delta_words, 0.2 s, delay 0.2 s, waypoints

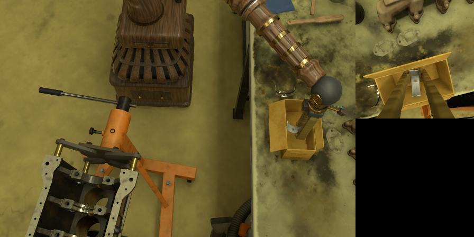R 431 1435 596, 0 100 0, -20 0 -98, 27. Camera 1508, -4 91 41, 100 4 0

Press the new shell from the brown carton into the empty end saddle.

R up 70 tipaway 0 close 27
